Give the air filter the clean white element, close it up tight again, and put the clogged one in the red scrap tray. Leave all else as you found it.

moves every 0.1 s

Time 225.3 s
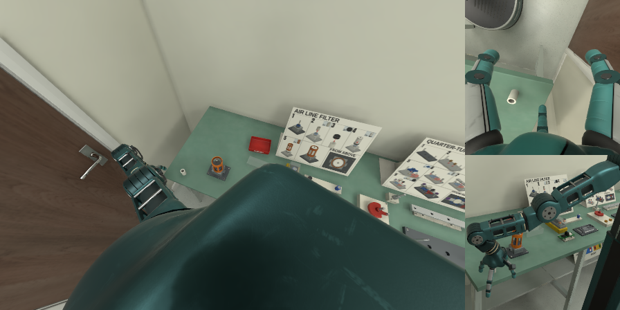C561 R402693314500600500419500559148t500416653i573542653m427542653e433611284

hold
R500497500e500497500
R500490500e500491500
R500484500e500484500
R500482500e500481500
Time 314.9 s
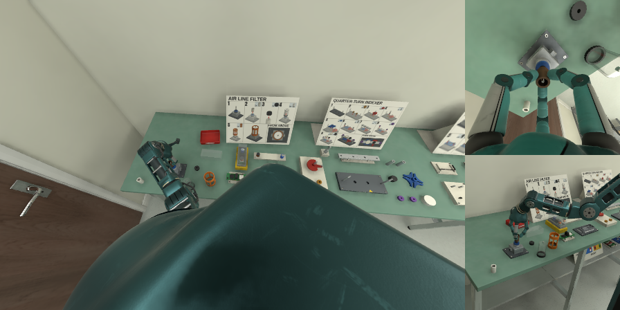C561 R411690344500600500517500401020t500483653i516509653m483510652e455632275

R500467499500499500500
R497465497500498500500
R487475489500493500500t500508497i490494496m509495496
R476488480499488500500t500509496i489493495m510494495
R468500472499484499500t500508497i490494496m509495496
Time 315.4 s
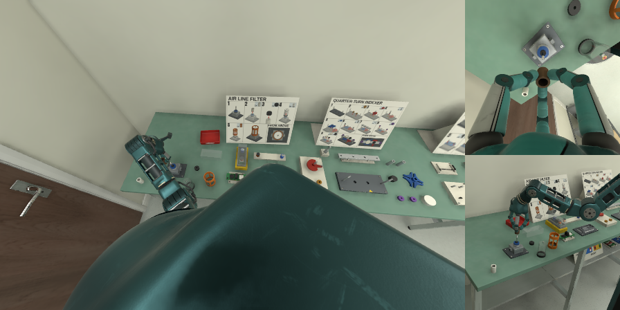C561 R407677340500600501524501403020t500483653i516509653m483510652e453632273

R463505468500482500500t500507497i491495496m508496497
R463512468500482500500
R468518472500483500500
R479529481500488500500
R489541490500494501500t500508497i489494495m509495496
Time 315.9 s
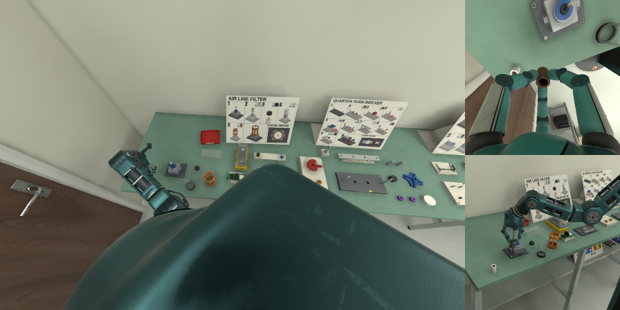C561 R390683326501600500553500415020t500483653i516509653m483510652e449633268

R496548496t500509496i488493494m510494495
R499549499m511494494
R501541500i487493494
R501530500
R500520501
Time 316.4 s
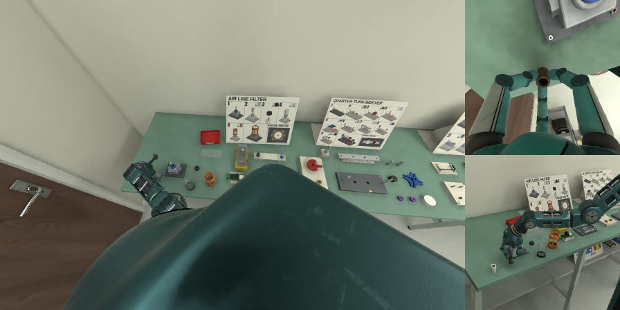C561 R388707323500600500555500417020t500483653i516509653m483510652e447631268

R500514501500500500500
Rt500507497i491495496m507496497
R500502500
hold
hold
Rt500505498i493496497m506497498
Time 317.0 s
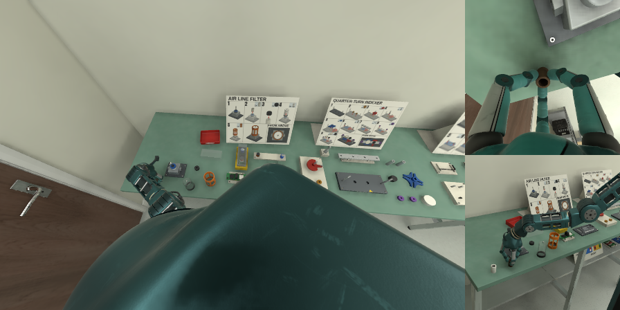C561 R387710324500600500555500417020t500483653i516509653m483510652e445630270

R501501500500499500500t500502499i497499499m502499499
Rt500499500i501500500m499500500
R501501500500499500500t500499500i501501500m499501500
Rt500498500i502501500m499501500
R500497500500499500500t500498500i502501500m498501500
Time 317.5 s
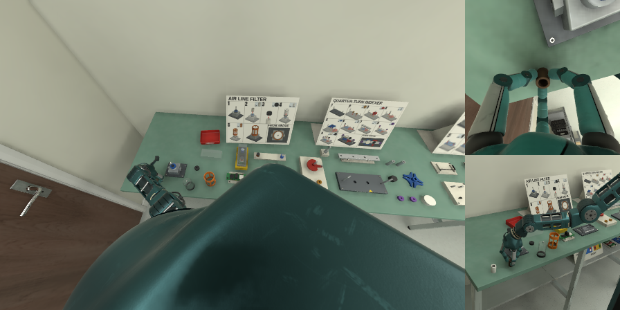C561 R388710324500600500556500417025t500480653i518510653m481511652e446630270

R499485500t500494500i505503500m495503500
R500472500t500490499i508505499m491505500
R500463500m494504500
R500460499t500495500m497501500
R500460500
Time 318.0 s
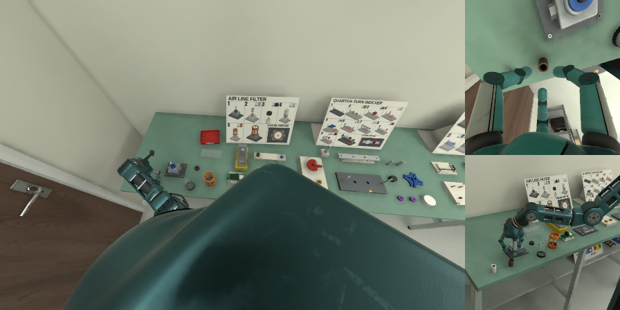C561 R388694324500600501557501418043t500470652i526515652m474515652e449633267

R499463498
R493470492499502500500
R487479484499505500500
R483489477500506499500
R481496474500507499500
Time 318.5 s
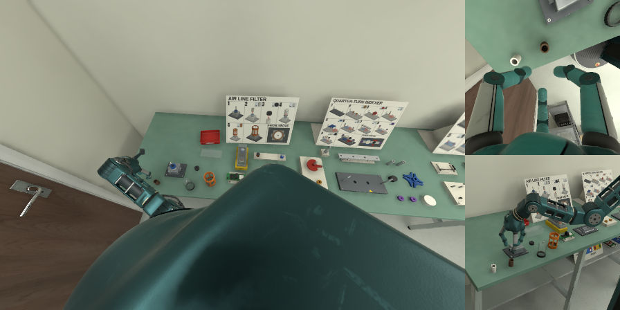C561 R383682318500600500552500415044t500470653i526515652m474515652e446633264

R487500483
R495500494
hold
hold
hold
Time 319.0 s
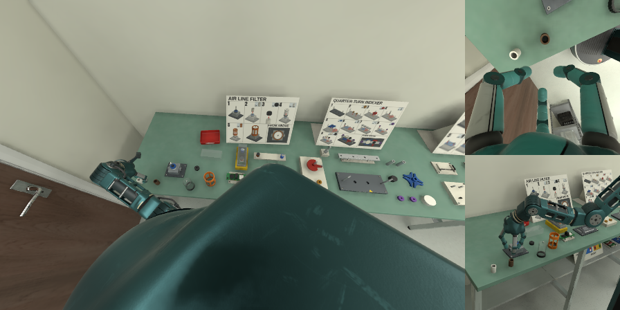C561 R380682313500600500549500413044t500470653i526515652m474515652e444632263

hold
B505500500
B517500500
B532500497
B542499491
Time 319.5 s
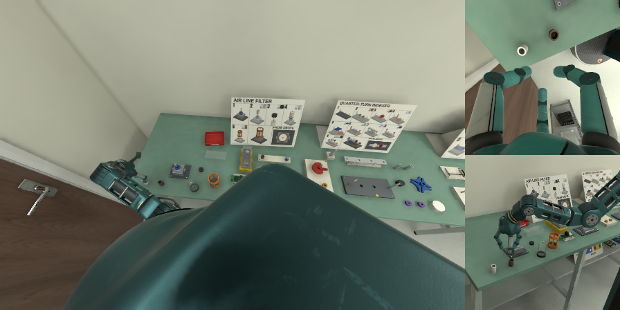C560 R379681314500600500549501413044t500470653i526515652m474515652e444632263

B543499489
B535499491
B518499492
hold
hold
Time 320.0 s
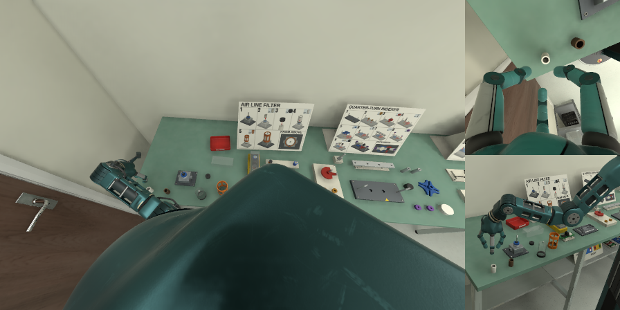C561 R382683312501600499549499413044t500470653i526515652m474515652e447632261

hold
hold
hold
hold
hold
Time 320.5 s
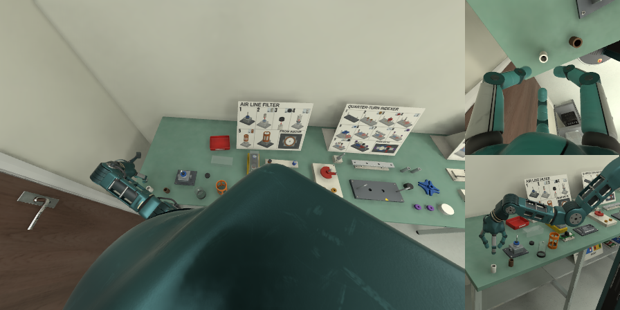C561 R381683313501600500549499413044t500470653i526515652m474515652e446632262

hold
hold
hold
R499513500
R498526501
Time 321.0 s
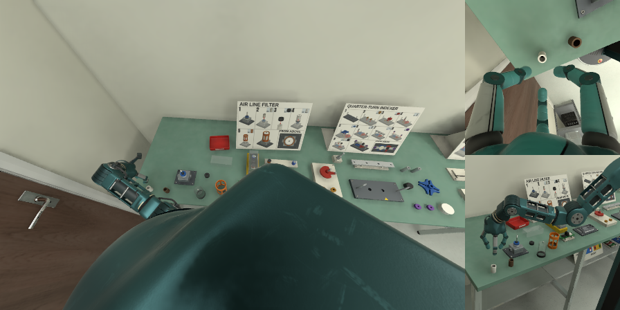C561 R380684313500600500549500413044t500470653i526515652m474515652e444632263

R500532500
R501532499
R502531498
R501527498
R500516499
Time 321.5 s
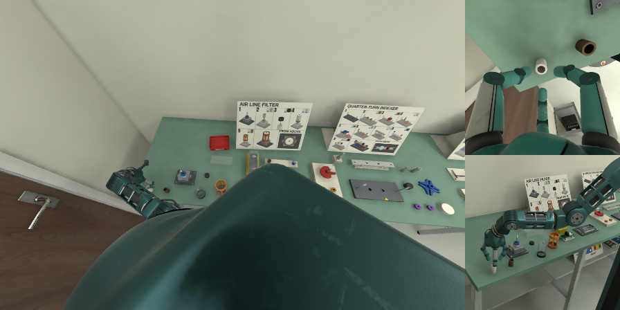C561 R380700313500600500549499413044t500470653i526515652m474515652e444632263

hold
R500501501
hold
hold
hold
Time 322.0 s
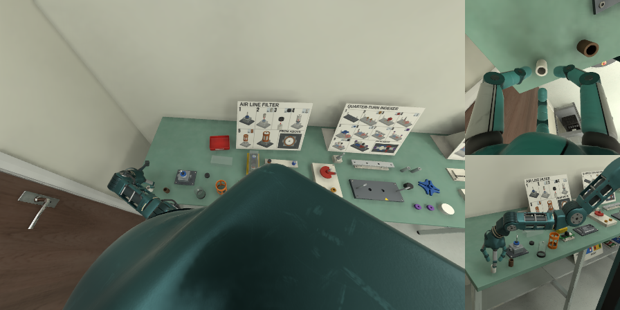C561 R380702313500600500549500413044t500470653i526515652m474515652e444632263

hold
R500508501
R500515502
R500520502
R500521501
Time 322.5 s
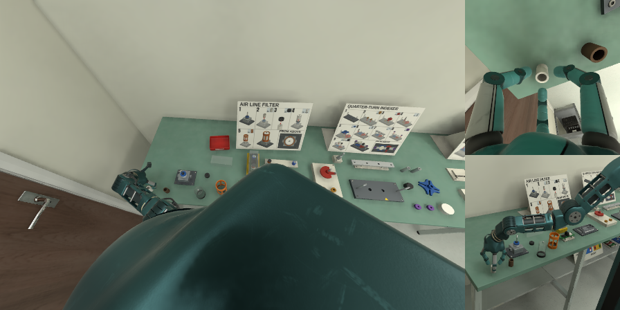C561 R380707313500600500549500413044t500470653i526515652m474515652e442631264

R500514500
hold
hold
hold
Rt500503500i498499500m502499500
Rt500506500i496498500m504498500
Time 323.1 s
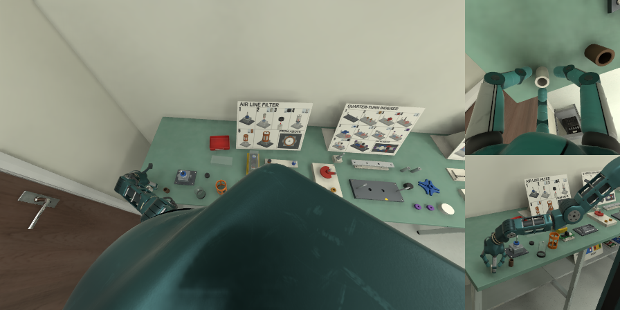C561 R380710313500600500549500413043t500471653i526515652m474515652e441630265

Rm504498500
Rt500506500i496498500m504498500
Rt500506500i496498500m504498500
Rt500506500i496498500m504498500
Rt500506500i496498500m504498500
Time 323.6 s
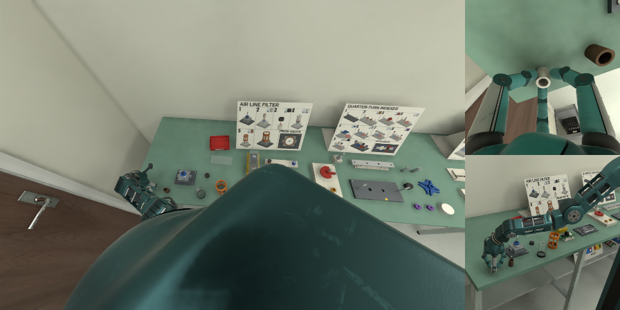C561 R380710313500600500549500413026t500481653i520511652m481511652e441630265

Rt500506500i496498500m504498500
Rt500506500i496498500m504498500
Rt500502499i498499499m502499499
R500501500t500505497i493496497m507496497
Rt500508495i489494494m511494494
R500499500i489494494m511494494
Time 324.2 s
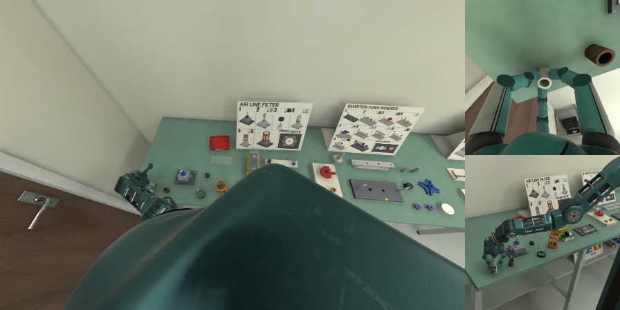C561 R380711313500600500549500413021t500485653i518510653m483510653e441629265

R500492500
R500483500i489494495m511494495
R500469500
R500457500i489494495m511494495
R500451499
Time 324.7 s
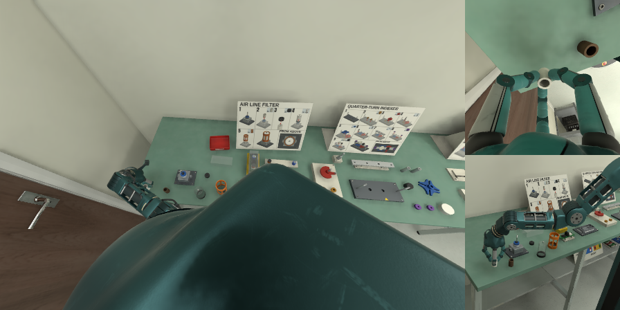C561 R380701313500600500549500413020t500486652i517510652m483510652e445632263

R501449501
R506454507500502500500
R514464515500505500500
R524479525499508500500
R533491533499510499500
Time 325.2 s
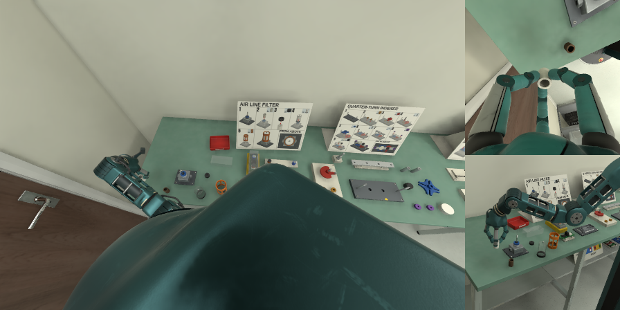C561 R385678318499600501545501411020t500486652i517510652m483510652e447633265

R538498538500512499500
R539500539500512500500
R538501538500512500500
R535501535500511500500
R527504527501509499500
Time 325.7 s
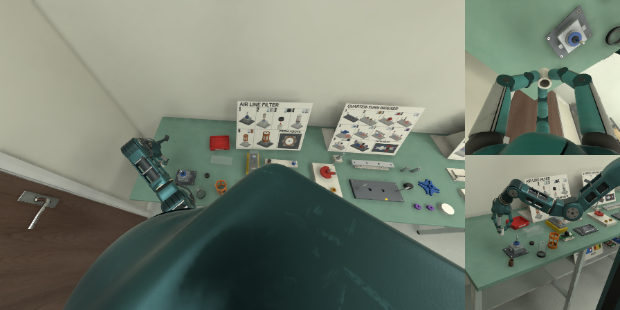C561 R404677337499600500525500403020t500486652i517510652m483510652e453633273

R518507518501506499500
R509506509
R502502503500501500500
hold
Ri489495495m512495495
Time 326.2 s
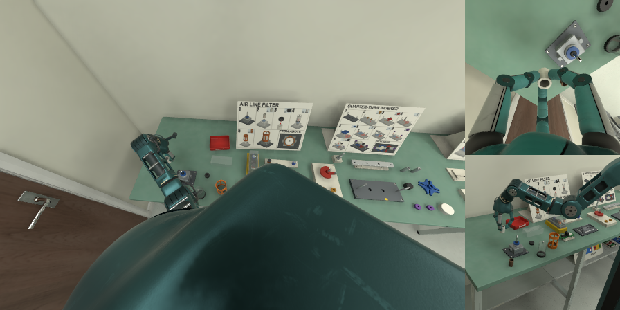C561 R411680344500600500517500402020t500486652i517510652m483510652e455632276

Ri488495495m512495495 B499500500
Ri488495495m512495495 B491500500
Ri488495495m512495495 B476500499
Ri488495495m512495494 B462500493
Ri488495495m512495494 B456501487
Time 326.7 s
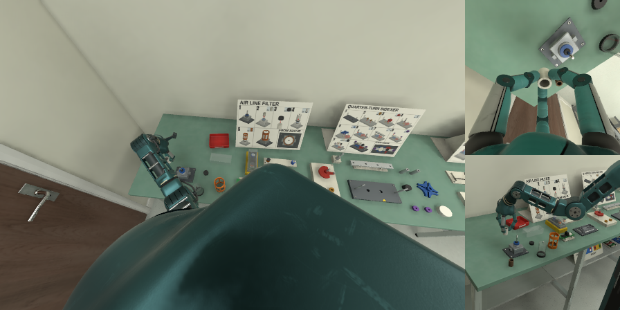C561 R412681343501600499517499402020t500486652i517510652m483510652e457632274

R506496497501500501500i488495495m512495494 B461501487
Ri488495495m512495495 B475501489
Ri488495495m512495495
Ri488495495m512495495
Ri488495494m512495494
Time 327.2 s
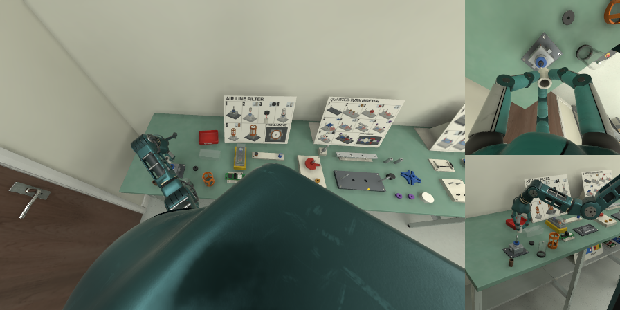C561 R410679344499600501517501402020t500486652i518510652m483510652e454632276

Ri488495494m512495494
Ri488495494m512495494
Ri488496495m512496495
R502498498i488496495m512496495
Ri488496495m512496495
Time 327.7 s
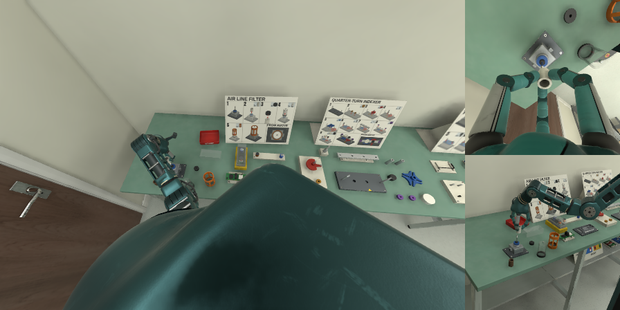C561 R410679344499600501517501402020t500486652i517510652m483510652e454632276

Ri488496495m512496494
Ri488496495m512496494
Ri488496495m512496494
R501503499i488496495m512496495
R500510500i488496495m512496495
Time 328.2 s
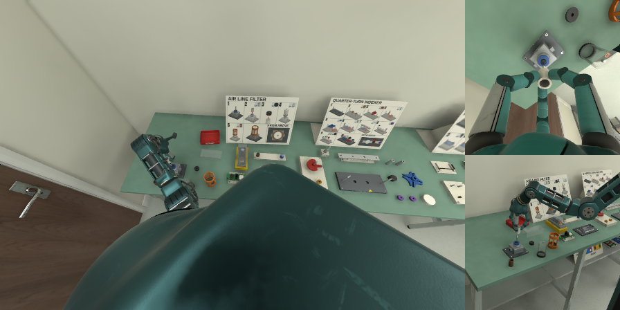C561 R411680344500600500517500402020t500486652i517510652m483510652e455632275

R498516502t500506497i488496495m512496495
R498519502i488496495m512496495
R499521501i488496494m512496494
R500522499i488496495m512496495
R501517499i488496495m512496495
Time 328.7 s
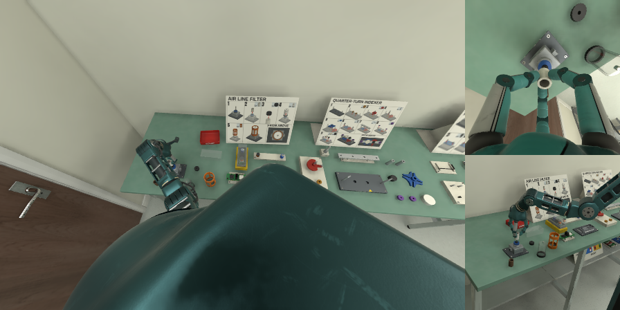C561 R410690344500600500517500402020t500485652i517510652m483510652e455632275

R501512500i488496495m512496495
R500509500i488496495m512496495
R499509500i488496495m512496495
R500506500i488496495m512496495
Ri488496495m512496495
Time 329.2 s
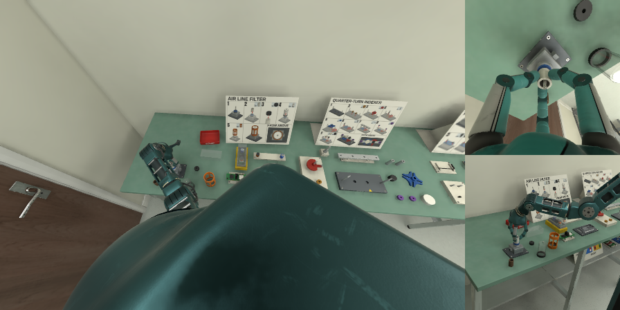C561 R410695344500600500517500402020t500485652i517510652m483510652e455632275

R500501500i488496495m512496495
Ri488496495m513496495
Rt500505498i490497496m510497496
Rt500502500i496499499m504499499
R500501500500499500500t500499500i501500500m499500500
Rt500499500
R500501500500499500500t500498500i501501500m499501500
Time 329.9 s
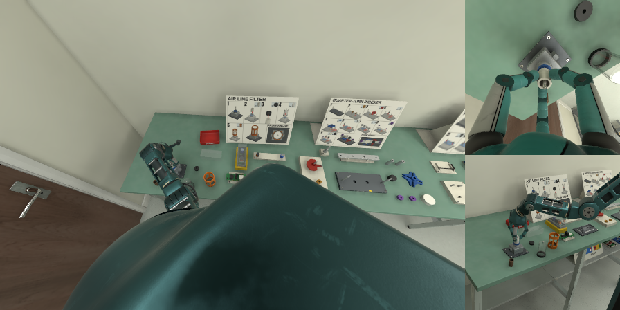C561 R410695344500600500518500402022t500484652i519511652m482510652e455632275

R500500500t500498500i502501500m498501500
R500497500500499500500t500494500i505503500m495503500
R500484500t500487500i509505500m491505500
R501469501t500487500i508505500m492505500
R508466501i504503500m495503500
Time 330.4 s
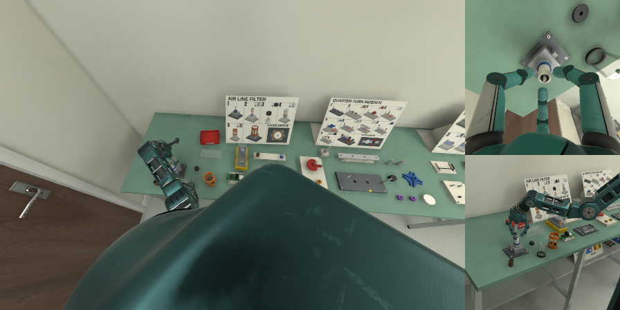C561 R410689344500600501519501402043t500472652i527515652m474515652e455632275

R518471501500501500500
R533483502499503500500
R545494503499503500500
R552501503499503499500
R551503503500504499500
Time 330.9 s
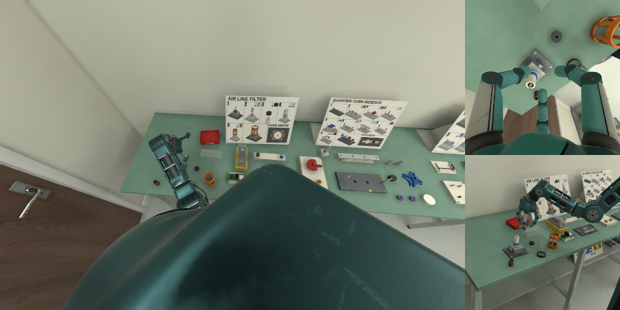C561 R426681345499600500516500401048t500468652i528516652m472516652e465637272

R541514503
R529528502500502500500
R516539501
R506544501
R500544500
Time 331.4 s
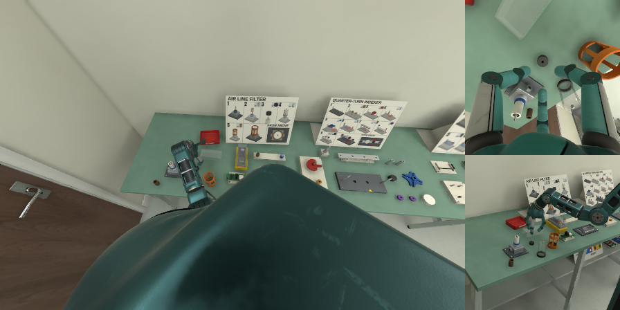C561 R442694346500600500512500401048t500468652i528516652m472516652e472641269

R499540500
R499525500
R500509500
hold
hold
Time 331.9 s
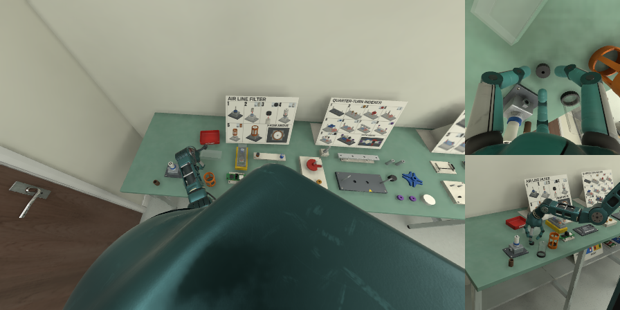C561 R442708346500600500512500401048t500468652i528516652m472516652e471640269

hold
R500506499
R500513499
R499517500
R499517500
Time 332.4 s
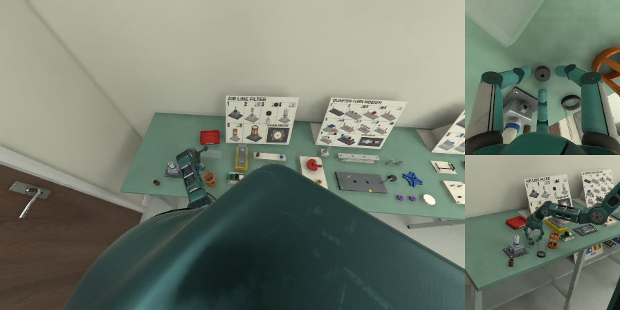C561 R442712346500600500512500401048t500468652i528516652m472516652e471640270

R500511500
hold
hold
hold
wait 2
R501500499
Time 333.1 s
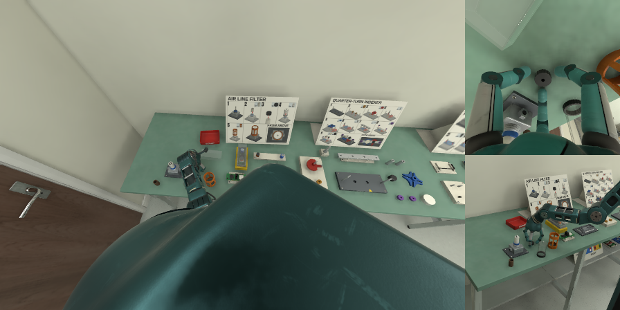C561 R442715346500600500512500401048t500468652i528516652m472516652e471640270

hold
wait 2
Rt500505500i496498500m504498500
hold
Rt500505500i496498500m504498500
Rt500505500i496498500m504498500
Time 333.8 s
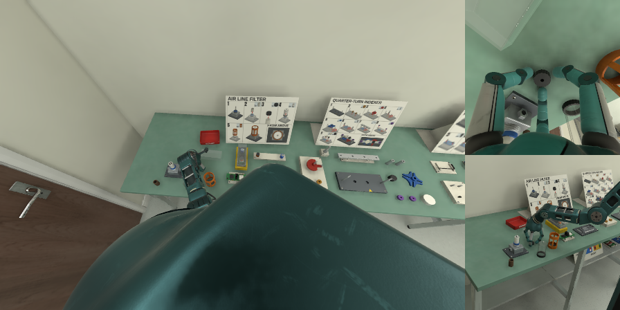C561 R442715346500600500512500401039t500473652i524514652m475514652e471640270

Rt500505500i496498500m504498500
Rt500505500i496498500m504498500
Rt500505500i496498500m504498500
Rt500505500i496498500m504498500
Rt500499500i499499500m501499500
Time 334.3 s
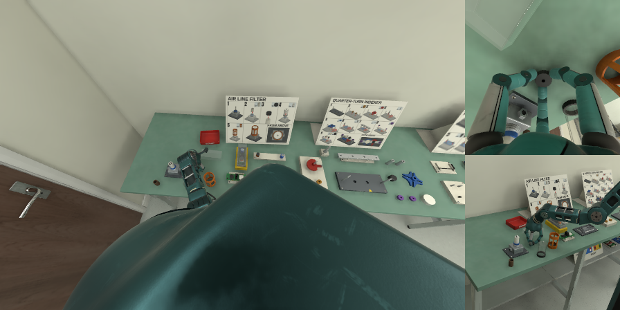C561 R442715346500600500512500401027t500480653i520511653m480512653e471640270

Rt500504498i494497497m506497497
R500501500t500510495i488493494m512493494
Rt500514494i484491492m516491492
R500495500
R500487500
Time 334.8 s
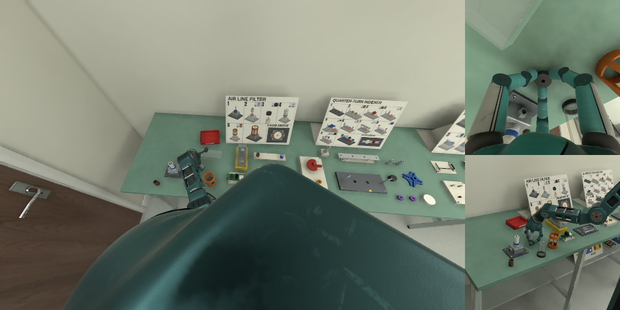C561 R442714346500600500512500401024t500481652i518511652m481511652e471640270

R500475500
R500462500
R500452500
R500448500499500499500
R493452499499498499500
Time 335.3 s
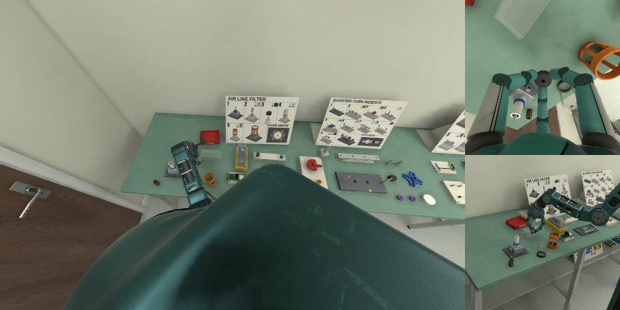C561 R442691346500600501512500401024t500481652i518511652m481511652e472641268

R480461499499494500500
R466475498499490500500
R454489497499486500500
R448498495500484500500
R449500495500484500500
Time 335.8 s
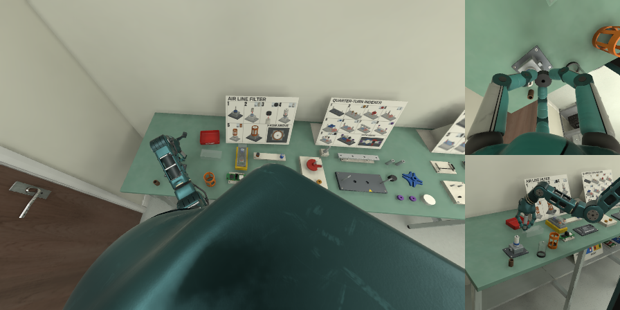C561 R421683344501600500534500406024t500481652i518511652m481511652e464637272

R458503496500487500500
R472509498500492500500
R486511499500496501500
R495506499
hold
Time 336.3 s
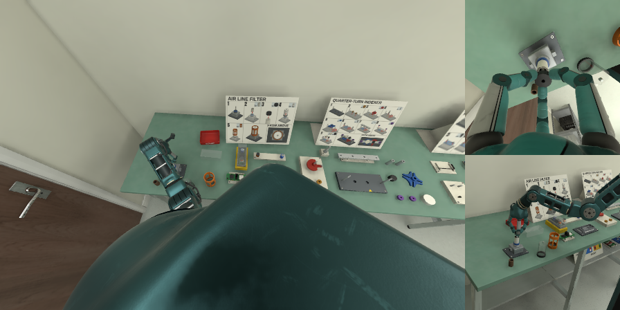C561 R410686343500600500544499410024t500481652i518511652m481511652e458634275

R501500500
hold
hold
R499504501
R499508501
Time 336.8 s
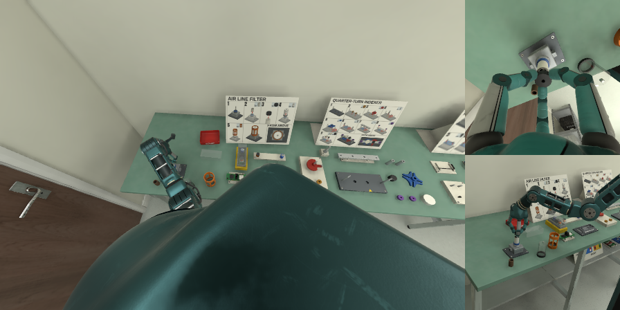C561 R410687343500600500544500410024t500481652i518511652m481511652e458634275

R500509500
R500508500
R500505500500502500500
R500502500500507500500
R500502500500523500500
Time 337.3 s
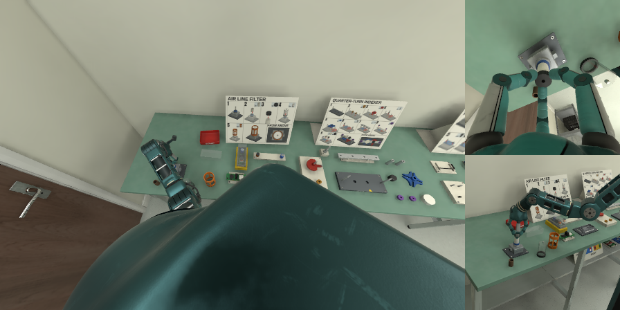C561 R410690344500600500537500407024t500481652i518511652m481511652e457633275

R500502500500540500500
R499502499500549499500
R499502499500551499500
R499502500500551500500
R499501500500550500500
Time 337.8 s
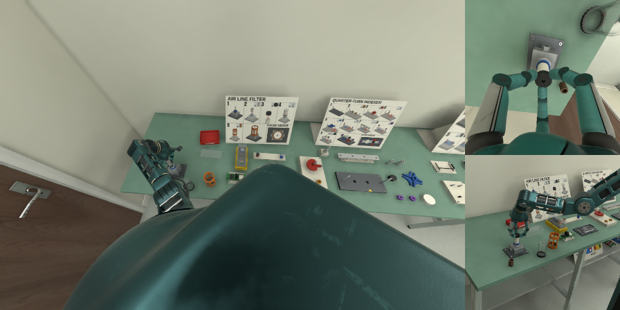C561 R410690344499600500452499412024t500481652i519511652m482511652e448626279

R498501500500542499500
R498501500500532499500
R498501500500527500500
R498501500500524500500
R498501500500515500500
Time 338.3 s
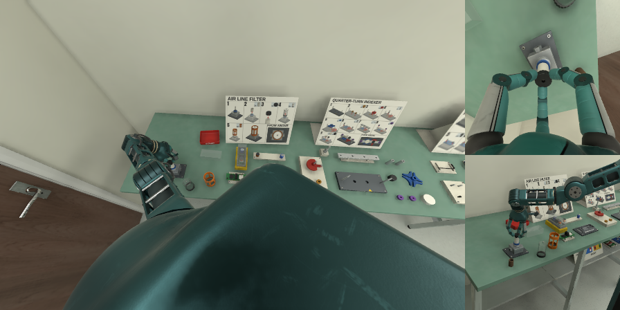C561 R410690344500600500414500449024t500481652i519511652m482510652e438611288

hold
hold
Rt500511495m513492493
Rt500505498i493496497m507496497
R499501499499499500500t500499500i500500501m501500500
R499501499499498501500i501500500m499500500
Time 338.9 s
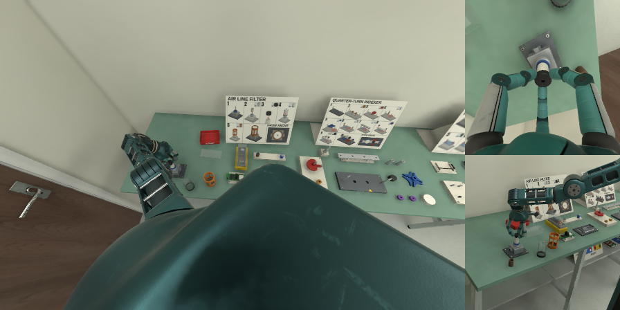C561 R411690343500600500413500450027t500479652i520511653m481511652e437609289

R499502499499494501500t500499500i501501500m499501500
R500502500498482503500t500499500i502501500m498501500
R500500500496470504500t500498500i503502500m497502500
R501500500495462505500t500497500
R501500501493456505500t500497499
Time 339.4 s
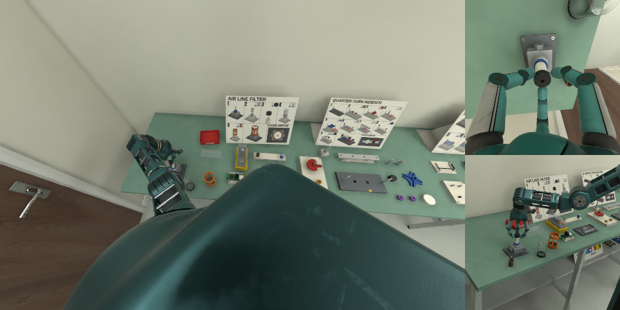C561 R411690343496600492445491417034t500476653i523513652m478513652e445621284

R500500502492452504500
R499500503491450503500t500498500
R499501502492449502500m499501500
R499500501495449500500
R500500500498457500500
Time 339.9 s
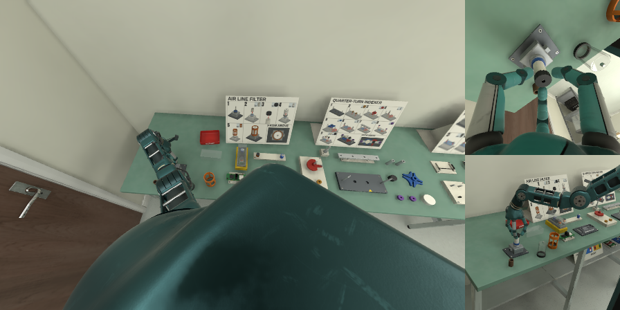C561 R410690343508597479532477408037t500473652i523513652m477513652e450622286

R500499500500476500500
hold
hold
hold
Rt500504500i496498500m503498500
R501500500499501500500t500505500
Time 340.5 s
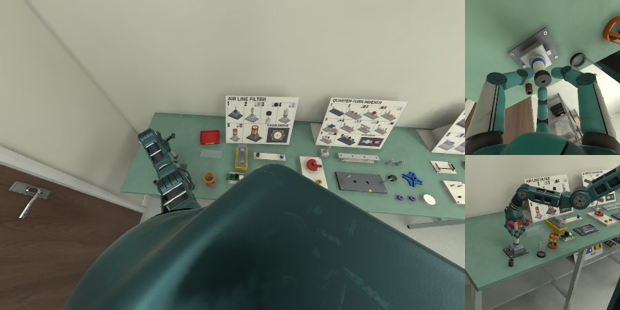C561 R411690343510597480543478413033t500475652i521512652m478513652e451622286

R501500500499502500500t500505500i496498500m504498500
R500500500500502500500t500505500i496497500m504498500
R500500500500502500500t500499500i496497500m504498500
R500500499500506500500t500502499i497498499m502499499
R501500499500526500500t500508497i491495495m508495496
